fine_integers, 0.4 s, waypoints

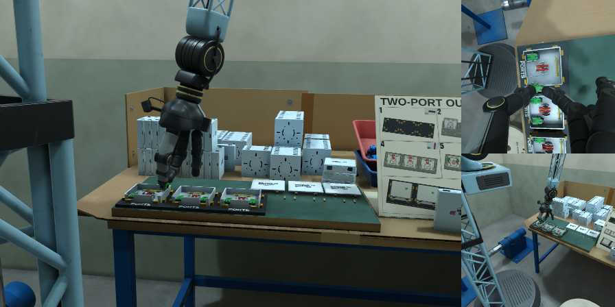R 486 141 87, -19 20 -96, 96 24 -14, 10, tips 0 -17 176, 30 112 167, 0 17 179, -30 112 166. Base. Camera -257 -421 339, 86 46 -21, 47 -88 1
48573,14063,8734,-17877,-22385,-573,1048,0,-1653,17612,3035,11229,16681,0,1725,17860,-3034,11231,16632,0,0,0

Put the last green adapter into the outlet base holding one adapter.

47483,15234,7837,-16343,-23193,-305,0,0,-1322,17476,3034,11265,16626,0,1146,17665,-3034,11288,16581,3,0,0
